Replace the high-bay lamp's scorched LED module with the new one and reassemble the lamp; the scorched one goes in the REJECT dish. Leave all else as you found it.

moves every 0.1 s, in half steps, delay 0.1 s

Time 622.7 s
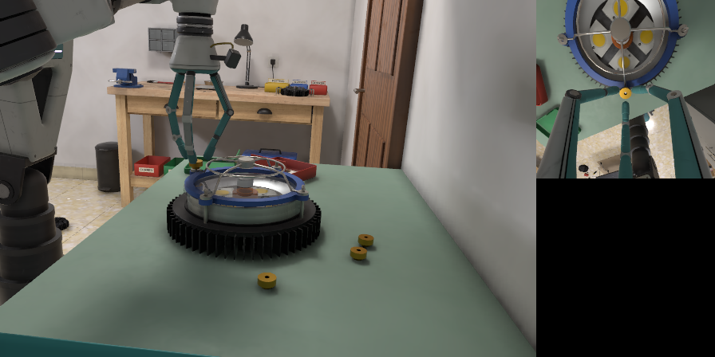C516 R469548439500600500421500439029t500479700i518510700m482510700e432500360

R498510502500402500500t500505500i496497500m505497500
R498504502t500505500i496497500m505497500
R496500503500480500500t500501499i499499499m502499499
Rt500506498i493496497m508496497
Rt500512496i486492494m514492494
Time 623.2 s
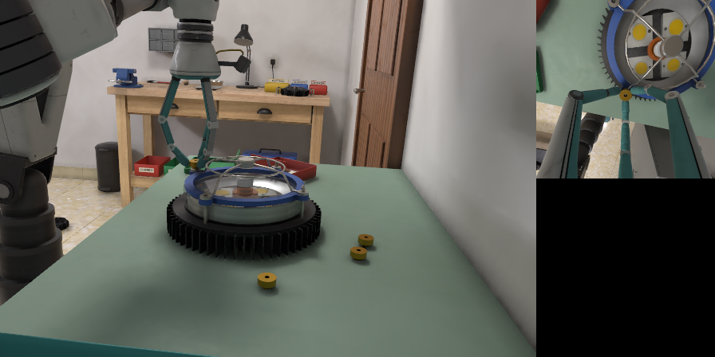C516 R469549439500600500464500407022t500482699i515509699m486508700e432503360

R498498502500508500500t500515495i481489493m518490493e493494495
R498498502500548500500t500515495m518490493e491490494
R496498501498594500500t500516494i480489492m520489491
R496498503498630500500
R498498502498644500500i479491492m519488492
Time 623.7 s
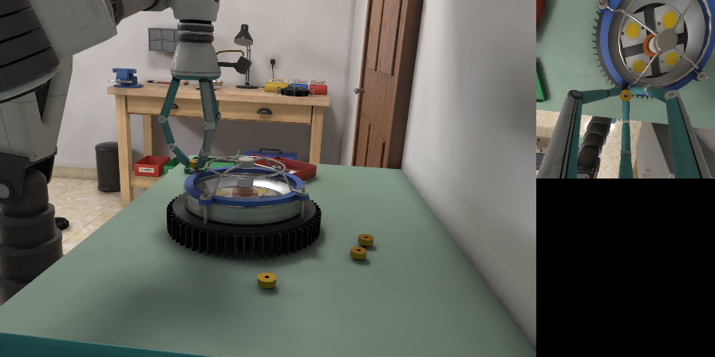C516 R469550439499600500429500429018t500484699i515506699m488508699e432501360

R498498500500648500500t500515495i479492492m518487492e488484492
R498498500500648500500
R496498501500648500500
R496498503500648500500
R496498503500648500500e489484494
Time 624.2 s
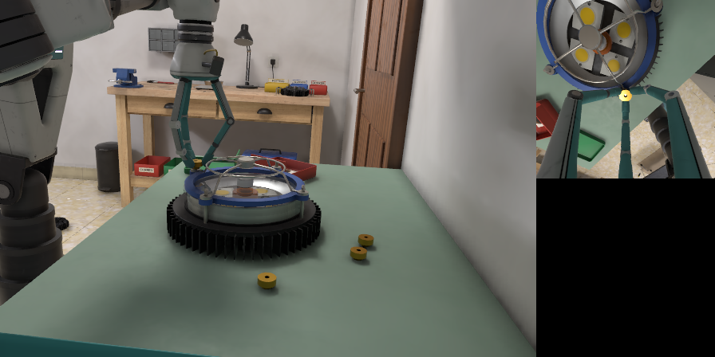C516 R469550439500600500404499527018t500485698i514507699m487508699e431498359

R496498503498648500500
R496496503498650500500
R496498503500650500500
R498498502500650500500i480492493e488484492
R498498502500648500500
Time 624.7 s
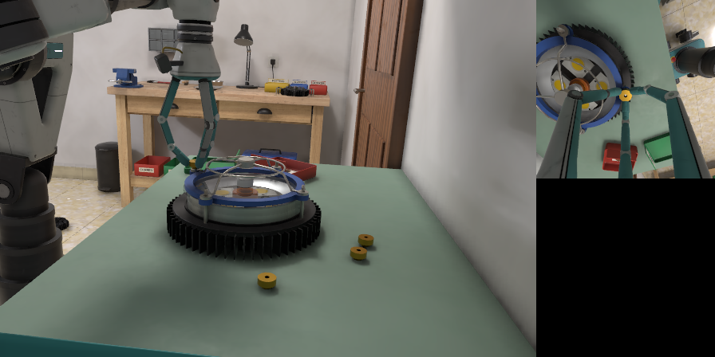C516 R469550439500600500467500594018t500485698i514507699m486508699e430494359

R498498502500648500500
R498498502500648500500
R498498502500648500500e491486496
R498498502500648500500
R498498502500650500500
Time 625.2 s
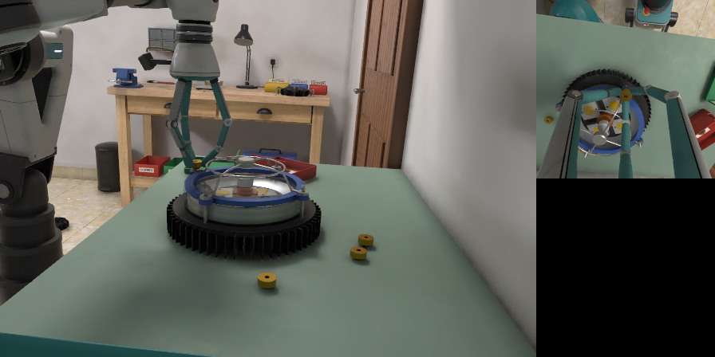C516 R469550439500600500566500575018t500485698i514508699m487508699e429490358

R498498502500650500500i479491492m519486492e491488496
R498498502500650500500
R498498502500648500500e489484494
R498498502500648500500
R498498500500648500500
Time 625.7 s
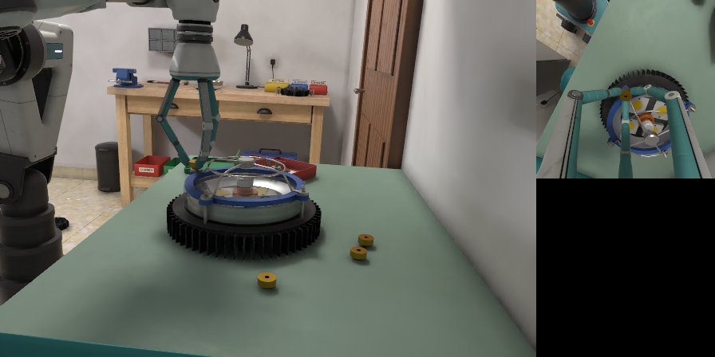C516 R469550439500600500595500467018t500485698i514508699m486508699e428487359

R498498500500650500500e489484494
R498498500500642500500
R496498501500602500500
hold
R496498501500520500500
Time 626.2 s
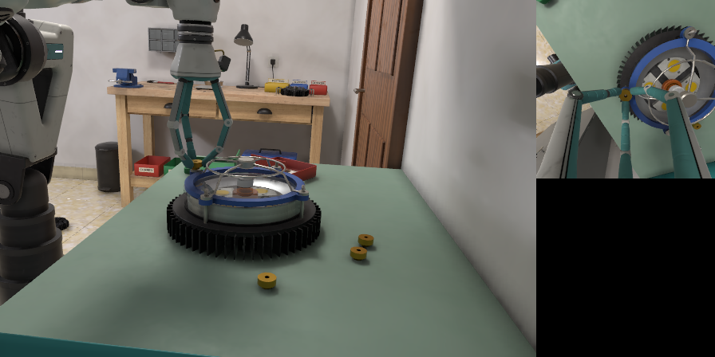C516 R469550439500600500539500408018t500485698i514508699m487507699e427484359

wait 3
Rt500507498i489496496m510494496
Rt500501500i500500501m500500501
Rt500499500i501500500m499500500
Rt500499500i501501500m498501500
R498498502t500498499i501501499
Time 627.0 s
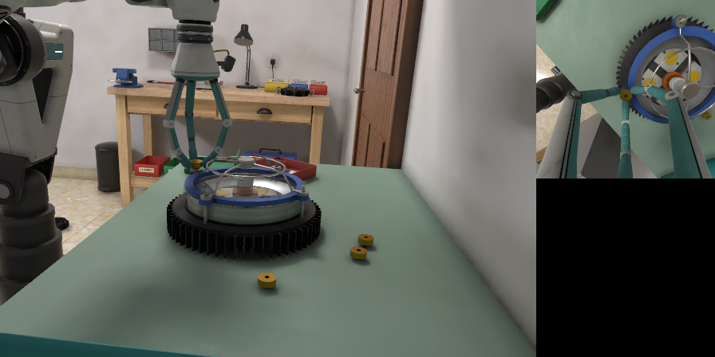C516 R469550439500600500535500406024t500482699i517509699m485509699e427484358

hold
Rm499500500
hold
R498494502500488500500t500501500
R498488502500470500500
R498484502500438500500t500500501m499501500
R498482502500400500500e500506498
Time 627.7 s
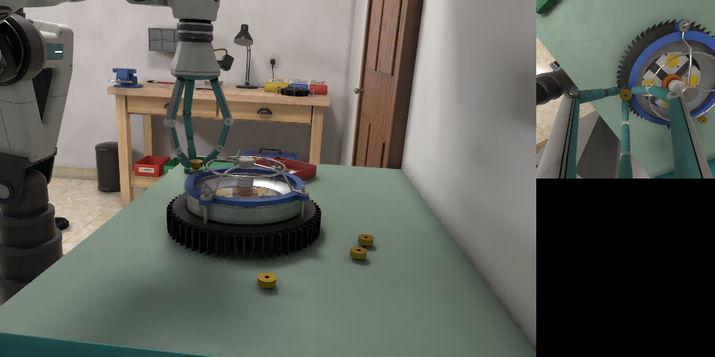C516 R469548439499600500554500416025t500481699i517509699m483509699e427484359

R498486502500370500500t500499501i501501501m499501500e500508498
R498488502500352498500t500499500
R496494503500346498500t500499500
R496496503500344500500t500499500
R498498502500346500500m499501500
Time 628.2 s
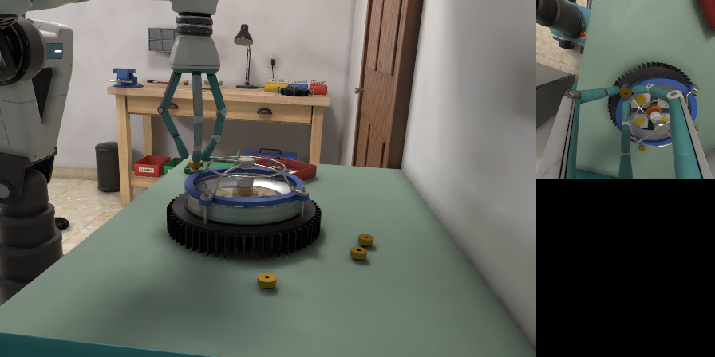C516 R469547439500600500600500494028t500480699i518510700m483510699e428487359

R498498502500346500500e502520498
R498498502500346500500
R498496502500346500500
R498498502500344500500
R498498502500344500500e502518498
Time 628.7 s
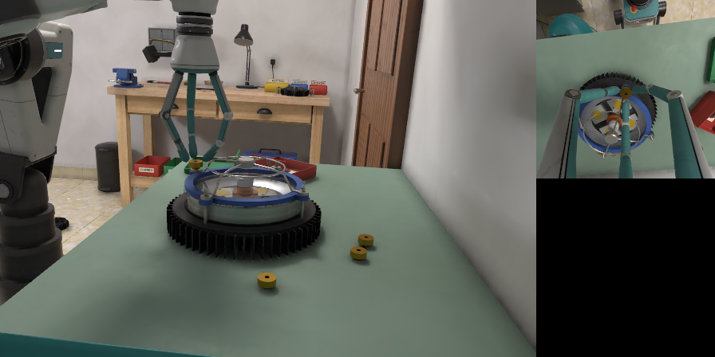C516 R469547439499600500550500587029t500480699i518510700m482511699e429491359

R498498502500344498500
R498496502500346498500
R498500502500346498500
R498506502500346500500e502522500
R498510502500346500500
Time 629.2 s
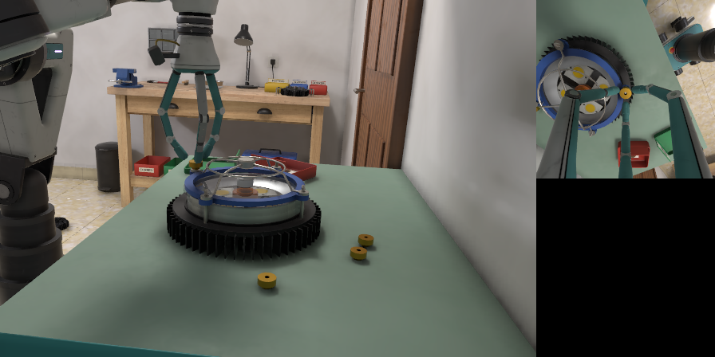C516 R469547439500600500444499583029t500480699i518510700m482511699e430495359

R496514503500346498500
R496514503500372498500t500504500i495497500m504497500
R496510503500418498500
R498502502t500504500i495497500m504498500
Rt500501500i499499500m501500500
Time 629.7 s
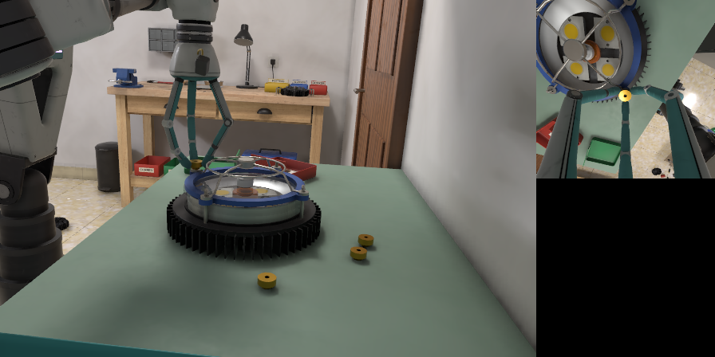C516 R469550439500600500402500518022t500482700i514508700m484509700e431499359

Rt500506498i491495497m509496497
Rt500513496i484490493m516491494
Rt500516494i479487490m521489491
Ri480488491
Rm520490492
hold
Ri480488491
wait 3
R498498502500544500500
R498498502500590500500e491488494
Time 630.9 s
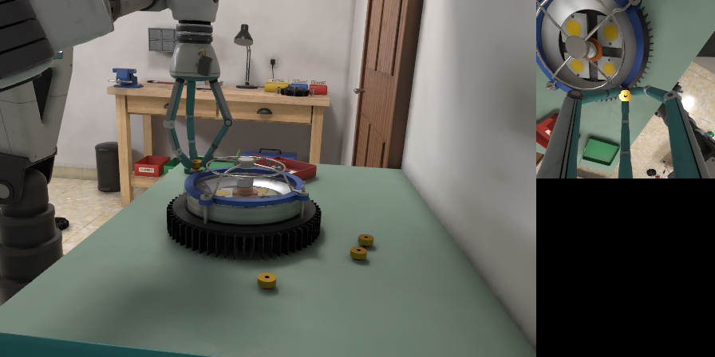C516 R469550439500600500402500522018t500484698i513507699m486507699e431499359

R498498502500626500500
R498496502500636500500
R496498503500638502500
R498498502500640502500e491484496
R498498502500640500500t500509497i484495494m511489495
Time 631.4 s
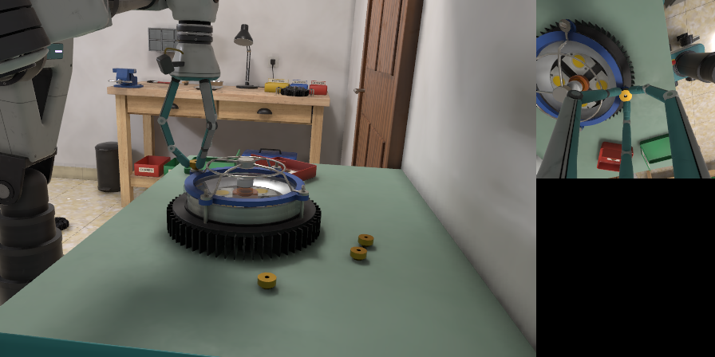C516 R469550439499600500470499595018t500485698i514505699m488510699e430496359

R498496502500640500500i483496495
R498498502500640500500i483497494m510488495
R498498502500640500500
R498498502500640500500e491484497
R498498502500640500500t500511497i482494493m514488494
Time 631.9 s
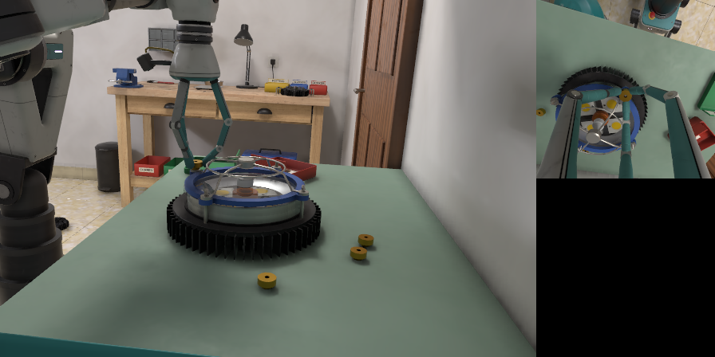C516 R469550439500600500564500577019t500484698i513506699m486509699e429493358

R498496500500640500500t500512496i480493492m516486493
R498498500500640500500t500514496i478492492m518485492
R498498500500640502500e489486494
R498498500500640502500i477492491
R498496500500640502500i477493491
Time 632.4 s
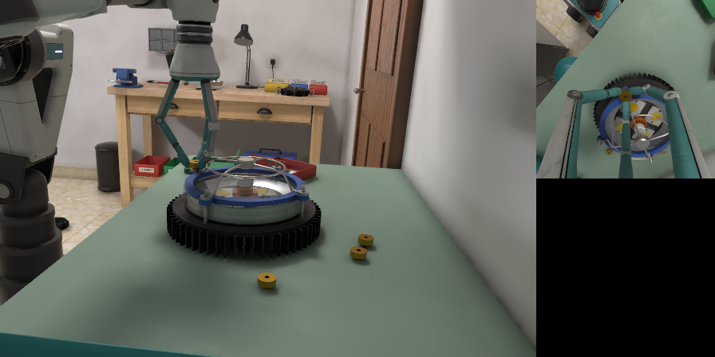C516 R469550440500600500600500497018t500485698i513506699m486509699e428489358

R498498500500632500500
R498498500500596500500
hold
hold
hold
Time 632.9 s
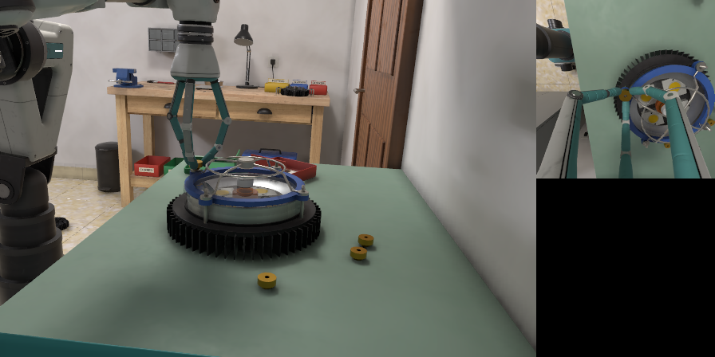C516 R469550440500600501580500440018t500484698i513507699m486509699e428488358

hold
R496498501498500500500
Ri477494491m518484491
hold
hold
Rt500507498i488496496m509492496
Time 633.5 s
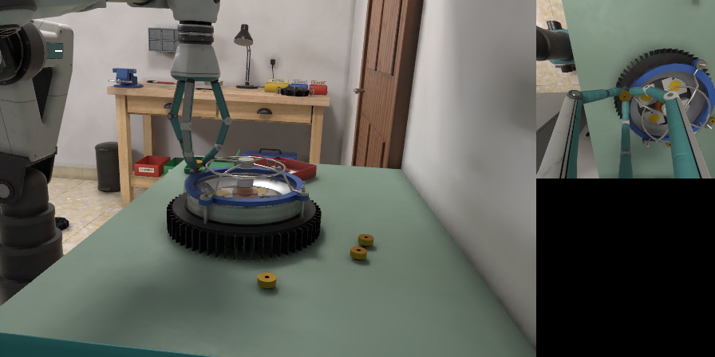C516 R469550440500600500579500439019t500484699i513507699m485509699e428488358

R496496501500498500500t500501500i500499500m501500500
Rt500499500i501500500m500501500
Rt500499500i501501500m499501500
Rt500498500i501501500m498500500
Rm498500500
Rm499500500
Rt500501500
R498488502500498500500
R498472502500496500500
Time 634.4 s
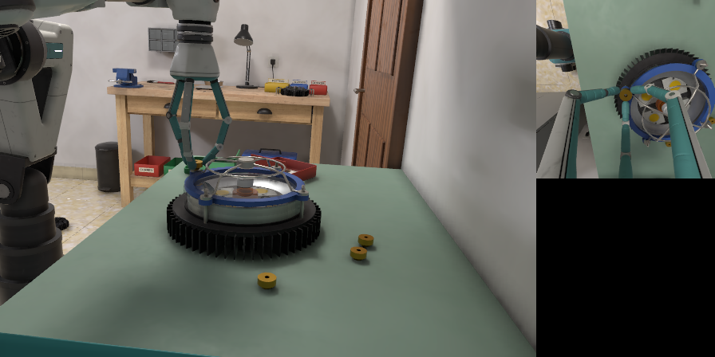C516 R469550439500600500580500440024t500482699i516508700m483510699e428488358

R508450499500486500500t500498500i501501500m498501500
R527428491500470500500t500497500i503502500
R557430479500456500500t500496500i504503500m498501500e506476509
R593450465500448500500m498501500
R620474454500444500500
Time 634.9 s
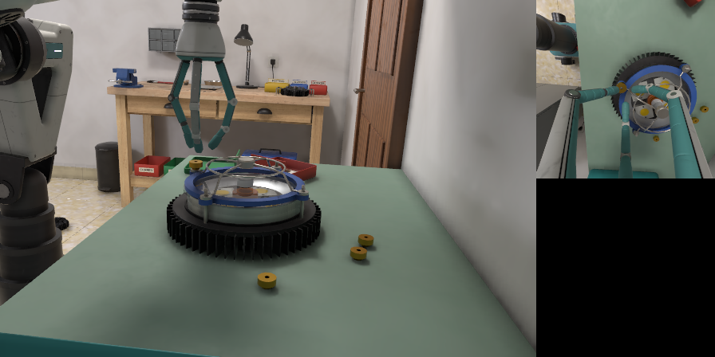C516 R475539437499600500589501455031t500478699i519511700m481511699e429483360

R635492447500444498500t500499500
R639498446498444498500
R637500447498446498500
R637500447498446498500e546510540
R639502446500446498500e549506548
